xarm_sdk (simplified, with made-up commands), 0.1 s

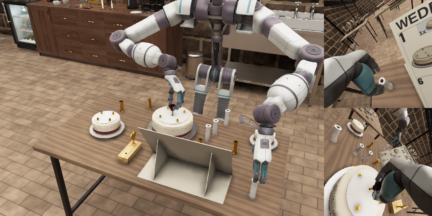R 509 -76 925, 24 -13 -96, 49 87 1, 36, tips 21 29 153, 30 85 155, 6 87 155. L 847 456 900, -1 0 -100, -96 -28 0, 49, tips 22 -23 153, 30 -93 155, 6 -93 154. Base. Camera 1826 502 1750, -77 -38 -51, -44 90 -1
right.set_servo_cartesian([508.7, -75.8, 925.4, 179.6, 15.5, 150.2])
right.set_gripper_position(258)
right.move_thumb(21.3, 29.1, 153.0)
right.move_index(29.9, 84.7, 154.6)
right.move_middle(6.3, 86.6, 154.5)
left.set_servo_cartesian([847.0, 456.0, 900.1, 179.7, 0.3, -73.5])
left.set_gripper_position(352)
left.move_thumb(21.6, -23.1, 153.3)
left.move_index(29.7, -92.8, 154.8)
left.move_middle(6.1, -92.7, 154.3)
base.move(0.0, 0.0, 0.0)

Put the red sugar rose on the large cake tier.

right.set_servo_cartesian([510.1, -75.7, 923.4, 179.6, 15.5, 150.2])
right.set_gripper_position(150)
right.move_thumb(21.3, 33.9, 152.1)
right.move_index(29.9, 83.0, 154.2)
right.move_middle(6.5, 83.9, 153.6)
left.set_servo_cartesian([847.0, 456.0, 900.2, 179.7, 0.3, -73.5])
left.move_thumb(21.7, -22.7, 153.3)
left.move_index(29.6, -93.0, 154.8)
left.move_middle(6.0, -93.1, 154.0)
